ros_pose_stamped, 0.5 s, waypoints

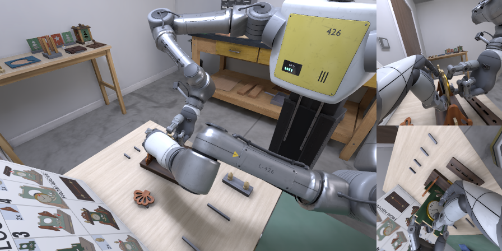R 597 -160 118, 93 37 -4, -1 -10 -99, 11, tips 16 31 122, 18 70 123, 7 47 81, -10 43 72. L 620 -153 121, -29 -58 -76, -37 80 -47, 39, tips 13 -12 128, 16 -89 130, 7 -47 80, -11 -44 71. Base. Camera 817 249 539, -47 -63 -61, -79 62 -2
right_pose: {position: {x: 0.5970, y: -0.1604, z: 0.1178}, orientation: {x: -0.616, y: 0.378, z: -0.415, w: 0.553}}
right_gripper: {position: 0.0113}
right_thumb: {thumb_x: 0.0165, thumb_y: 0.0310, thumb_z: 0.1221}
right_index: {index_x: 0.0181, index_y: 0.0702, index_z: 0.1233}
right_middle: {middle_x: 0.0068, middle_y: 0.0468, middle_z: 0.0806}
right_ring: {ring_x: -0.0103, ring_y: 0.0434, ring_z: 0.0716}
left_pose: {position: {x: 0.6201, y: -0.1527, z: 0.1209}, orientation: {x: 0.139, y: -0.928, z: 0.285, w: 0.197}}
left_gripper: {position: 0.0395}
left_thumb: {thumb_x: 0.0128, thumb_y: -0.0124, thumb_z: 0.1284}
left_index: {index_x: 0.0159, index_y: -0.0892, index_z: 0.1301}
left_middle: {middle_x: 0.0068, middle_y: -0.0469, middle_z: 0.0802}
left_ring: {ring_x: -0.0109, ring_y: -0.0437, ring_z: 0.0714}
base: {forward: 0.0000, left: 0.0000, turn_left: 0.000}

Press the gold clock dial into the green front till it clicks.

right_pose: {position: {x: 0.5998, y: -0.1603, z: 0.1178}, orientation: {x: -0.603, y: 0.397, z: -0.395, w: 0.568}}
right_gripper: {position: 0.0112}
right_thumb: {thumb_x: 0.0164, thumb_y: 0.0311, thumb_z: 0.1222}
right_index: {index_x: 0.0175, index_y: 0.0707, index_z: 0.1236}
right_middle: {middle_x: 0.0059, middle_y: 0.0470, middle_z: 0.0802}
right_ring: {ring_x: -0.0113, ring_y: 0.0435, ring_z: 0.0716}
left_pose: {position: {x: 0.6196, y: -0.1533, z: 0.1206}, orientation: {x: 0.137, y: -0.929, z: 0.281, w: 0.201}}
left_gripper: {position: 0.0399}
left_thumb: {thumb_x: 0.0129, thumb_y: -0.0128, thumb_z: 0.1284}
left_index: {index_x: 0.0165, index_y: -0.0889, index_z: 0.1302}
left_middle: {middle_x: 0.0068, middle_y: -0.0469, middle_z: 0.0803}
left_ring: {ring_x: -0.0109, ring_y: -0.0437, ring_z: 0.0707}
base: {forward: 0.0001, left: 0.0002, turn_left: 0.000}
